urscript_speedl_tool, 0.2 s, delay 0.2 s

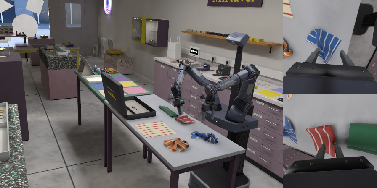R 384 872 2240, 21 87 -44, -38 49 78, 30. L 537 780 1919, 0 100 0, 90 0 43, 72. Base. Camera 1774, 1 30 95, 100 -4 0

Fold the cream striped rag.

speedl(in_tool([-0.013, -0.085, -0.028, -0.63, 0.03, -0.01]), a=5) # right
rq_move(185) # right
speedl(in_tool([-0.002, -0.001, 0.001, 0.00, 0.00, 0.00]), a=5) # left
rq_move(89) # left
set_base([0.000, 0.000, 0.00])
